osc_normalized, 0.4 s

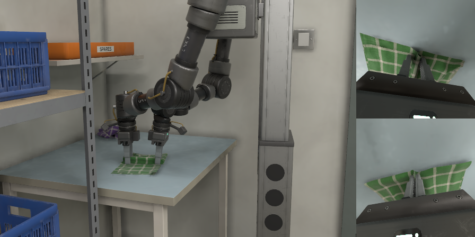R 314 28 796, 12 1 -99, -8 100 1, 3. L 427 37 796, -2 0 -100, 8 -100 0, 24. Base. Camera -79 1489 1236, 21 -96 -18, -98 -21 -1

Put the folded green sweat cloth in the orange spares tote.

[0.000, 0.000, 0.000, 0.000, 0.000, 0.000, 1.00, -0.003, -0.014, 0.000, 0.000, 0.000, 0.000, 0.56, 0.000, 0.000, 0.000]
